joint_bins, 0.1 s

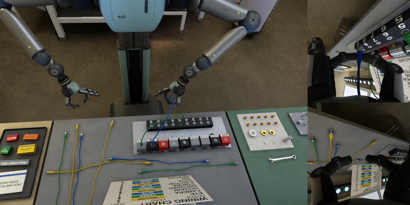R joints 61 90 -113 125 -14 -13 -14, 352 -317 135, 37 37 -86, -49 86 16, 28, tips 0 -23 129, 23 102 129, 0 22 131, -23 103 129. L joints 71 69 -121 126 -18 -21 -21, 368 178 131, 25 -46 -85, 81 58 -7, 7, tips 0 15 128, 23 -84 143, 0 -10 131, -23 -77 145. Torso joints 848. Base. Camera 979 -16 1049, -55 10 -83, 10 99 5

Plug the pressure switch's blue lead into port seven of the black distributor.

131 124 133 123 112 123 144 56 128 128 128 128 128 128 128 128 128 128 128 128 125 123 129 124 133 123 131 0 128 128 128 128 128 128 128 128 128 128 128 128 128 128 128 128
